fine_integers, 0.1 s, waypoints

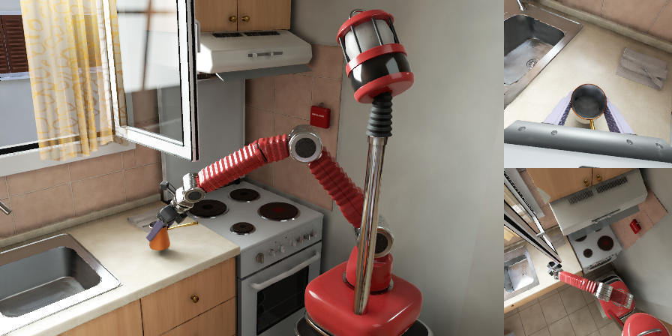R 619 489 74, 58 23 -78, 35 -94 -2, 65. Camera -719 1226 860, 70 -63 -33, -67 -74 1
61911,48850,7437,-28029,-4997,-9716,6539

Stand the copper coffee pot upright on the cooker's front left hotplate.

60175,43432,7718,-28464,-4086,-9789,5165
